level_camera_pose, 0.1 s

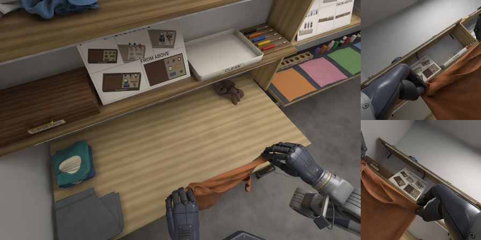R 266 573 240, -53 65 55, -45 -76 47, 0, tips 16 37 125, 22 51 126, 8 51 127, -12 47 122, -28 48 109. L 11 572 124, -6 64 76, 4 77 -64, 0, tips 12 -43 123, 22 -48 125, 1 -50 127, -13 -47 121, -28 -49 109. Base. Camera 1063, -1 84 55, 100 1 0
R567643310447565555455424547000t500500500i500500500m500500500r500500500l500500500 L503643281494564576504577436000t500500500i500500500m500500500r500500500l500500500 B500500500

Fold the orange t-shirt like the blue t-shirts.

R567643310447564555455424546000t505541478i496476488m497487492 Lt508466480i496521489m504513492
